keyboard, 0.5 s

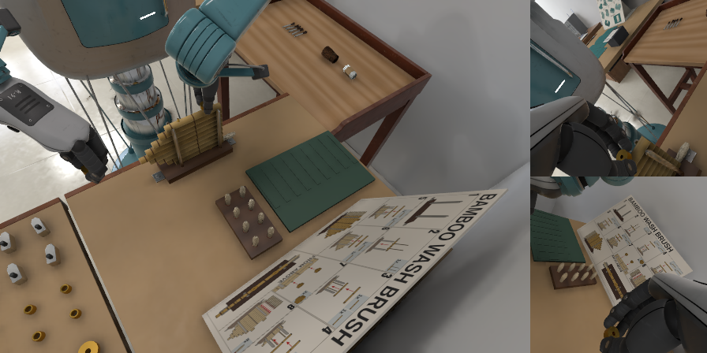R -221 366 241, 0 100 0, 92 0 -40, 10, tips 15 33 124, 24 57 126, 5 58 126. L -82 428 446, -1 100 0, 33 0 -94, 10, tips 16 -34 124, 23 -58 124, 6 -60 125. Base. Camera 586, 7 84 54, 100 -9 0

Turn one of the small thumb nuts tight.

R> x10 L> e13 x10 thumb 1 6 3 index 0 -1 1 middle 0 -3 1
